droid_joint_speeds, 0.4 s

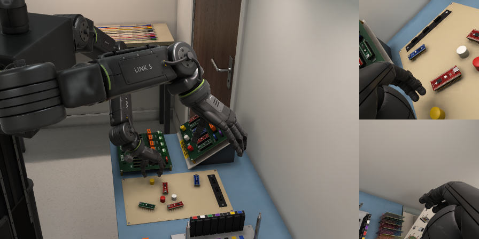R joints 122 34 -112 104 79 -67 73, 560 -101 502, 0 0 -100, 100 0 0, 81, tips 13 -10 103, 18 89 104, 3 90 105, -11 90 102, -24 88 86. L joints 8 60 -74 112 -15 -68 115, 295 288 45, 0 0 -100, -88 -47 0, 36, tips 12 -15 105, 20 -64 106, 5 -63 105, -8 -34 55, -18 -33 50. Torso joints 921. Base. Camera 640 -829 1020, -19 82 -54, 97 24 3

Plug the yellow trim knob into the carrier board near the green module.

[0.00, 0.00, 0.00, 0.00, 0.00, 0.00, 0.00, 0.00, 0.000, 0.000, 0.000, 0.000, 0.000, 0.000, 0.000, 0.000, 0.000, 0.000, 0.000, 0.000, 0.000, 0.000, 0.000, -0.01, -0.06, -0.01, -0.12, -0.03, 0.05, 0.02, 0.67, 0.000, -0.015, 0.000, 0.000, 0.015, 0.000, 0.000, 0.012, 0.002, 0.000, 0.000, 0.002, 0.000, 0.000, 0.000, 0.000, 0.000, 0.000, 0.000]
